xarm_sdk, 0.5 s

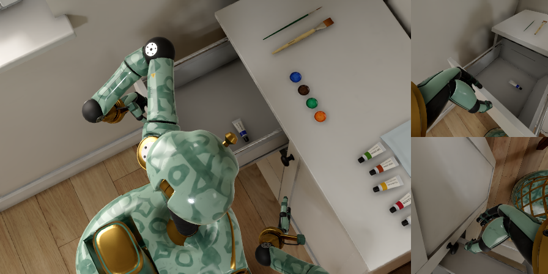R 320 26 672, 63 76 -16, 0 -21 -98, 50, tips 12 8 105, 18 70 106, 3 70 105. L 107 369 822, 43 -50 -75, -38 -86 36, 21, tips 12 -16 105, 13 -63 106, 5 -36 62. Camera 13 -318 2451, 11 33 -94, 89 -46 -6
right.set_servo_cartesian([320.1, 26.4, 672.1, -99.1, -7.6, -38.7])
right.set_gripper_position(525)
right.move_thumb(12.4, 7.8, 104.7)
right.move_index(17.7, 70.4, 105.9)
right.move_middle(3.0, 69.9, 105.4)
left.set_servo_cartesian([107.0, 368.9, 821.5, 154.6, -33.6, -8.9])
left.set_gripper_position(223)
left.move_thumb(12.4, -15.9, 104.6)
left.move_index(12.9, -62.9, 105.7)
left.move_middle(5.0, -36.4, 62.1)

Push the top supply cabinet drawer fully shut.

right.set_servo_cartesian([320.3, 26.4, 671.8, -99.2, -7.5, -38.7])
right.set_gripper_position(526)
right.move_thumb(12.5, 7.3, 104.7)
right.move_index(17.7, 70.2, 105.9)
right.move_middle(3.0, 70.1, 105.4)
left.set_servo_cartesian([71.9, 367.2, 742.1, 149.4, -33.9, 14.5])
left.set_gripper_position(225)
left.move_thumb(12.0, -16.0, 104.6)
left.move_index(12.9, -63.1, 105.7)
left.move_middle(5.0, -36.4, 62.2)
